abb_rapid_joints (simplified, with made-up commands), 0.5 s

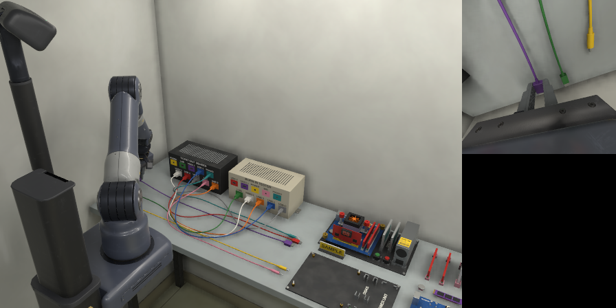R joints -36 56 80 20 35 -63, 468 348 847, 3 26 -97, -99 11 0, 19. Torso joints 543. Base. Camera -652 -841 1825, 74 47 -48, 54 -84 -1
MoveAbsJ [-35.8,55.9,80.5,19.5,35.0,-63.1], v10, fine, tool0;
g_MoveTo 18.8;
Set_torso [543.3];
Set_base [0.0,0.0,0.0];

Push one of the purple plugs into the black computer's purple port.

MoveAbsJ [-34.4,47.8,85.1,12.2,34.3,-36.8], v150, fine, tool0;
g_MoveTo 0.0;
